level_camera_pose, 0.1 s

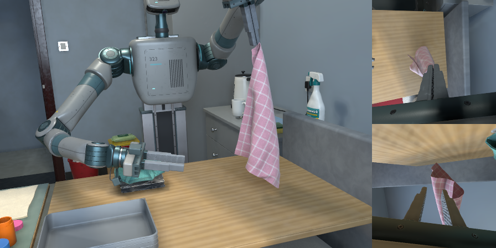R -36 358 1009, 99 15 -2, 6 -24 97, 35. L 208 3 1077, 23 95 21, 90 -29 31, 2. Base. Camera 478, -1 23 97, 100 5 0
R491589502599515498506476597035 L552501519523595521590471531002 B500500500

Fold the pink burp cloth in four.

R492583503599515498505476597035 L552501519523595522590471531004
